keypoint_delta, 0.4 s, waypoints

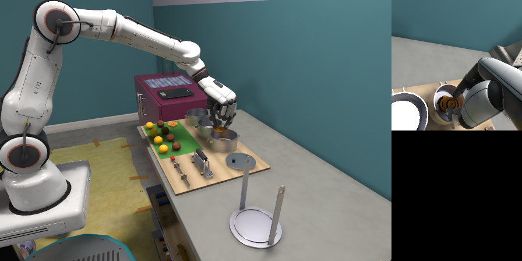R 102 403 862, 0 100 -1, 93 0 -37, 12, tips 21 42 177, 22 87 179, 9 63 90, -14 61 80, -31 59 73. Base. Camera 508, 0 45 89, 100 0 0

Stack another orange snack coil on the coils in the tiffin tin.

R513501490515501496492501505t500508498i501493498m500500500r500501499l500500499 B500500500
